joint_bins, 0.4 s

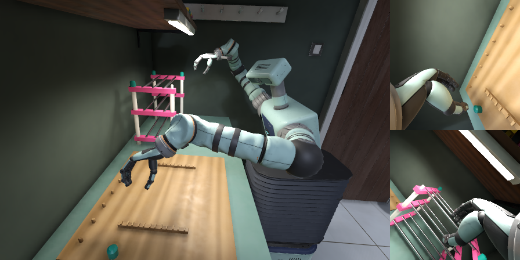R joints 149 84 -72 111 113 -95 84, 543 -168 384, 42 8 -90, 89 16 43, 40, tips 10 11 105, 17 65 106, 4 62 107. L joints 113 94 -82 85 89 -66 34, 687 489 160, 17 39 -91, -99 6 -16, 38, tips 13 -14 104, 17 -64 105, 4 -65 105. Torso joints 74. Base. Camera 526 873 512, 3 -90 -42, -100 -5 4

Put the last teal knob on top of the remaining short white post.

127 128 128 129 127 129 128 128 128 128 128 128 128 128 128 128 128 108 102 116 65 121 163 86 121 128 128 128 128 128 128 128 128 128 129 128 128 128
